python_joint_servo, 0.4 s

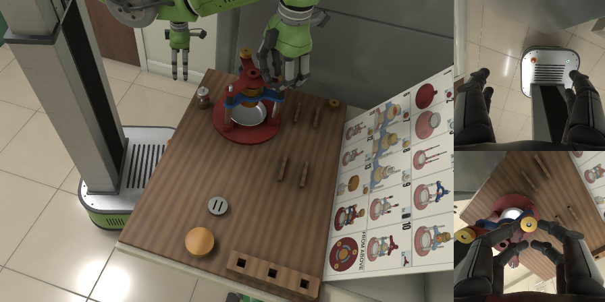R joints 13 -20 70 67 109 160 155, 454 -285 1033, 0 0 -100, 51 -86 0, 26, tips 17 -21 147, 18 21 147, -18 9 141, -18 -9 141. L joints -16 -31 4 93 158 78 -96, 208 161 696, 0 0 -100, 0 -100 0, 126, tips 18 74 147, 18 -74 147, -18 -74 147, -18 74 147. Torso joints 830. Base. Camera 302 -825 1526, 6 58 -81, 100 -2 6
right.servo_j([0.229, -0.348, 1.223, 1.170, 1.905, 2.796, 2.708])
right.gripper.move(0.026)
right.move_thumb(0.017, -0.021, 0.147)
right.move_index(0.018, 0.021, 0.147)
right.move_middle(-0.018, 0.009, 0.141)
right.move_ring(-0.018, -0.009, 0.141)
left.servo_j([-0.278, -0.539, 0.067, 1.621, 2.759, 1.358, -1.677])
left.gripper.move(0.126)
left.move_thumb(0.018, 0.074, 0.147)
left.move_index(0.018, -0.074, 0.147)
left.move_middle(-0.018, -0.074, 0.147)
left.move_ring(-0.018, 0.074, 0.147)
torso.move(0.830)
base.move(0.000, 0.000, 0.000)

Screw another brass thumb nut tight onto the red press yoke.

right.servo_j([0.226, -0.387, 1.387, 1.062, 1.844, 2.864, 2.614])
right.gripper.move(0.043)
right.move_thumb(0.018, -0.029, 0.147)
right.move_index(0.018, 0.030, 0.147)
right.move_middle(-0.018, 0.027, 0.146)
right.move_ring(-0.018, -0.027, 0.146)
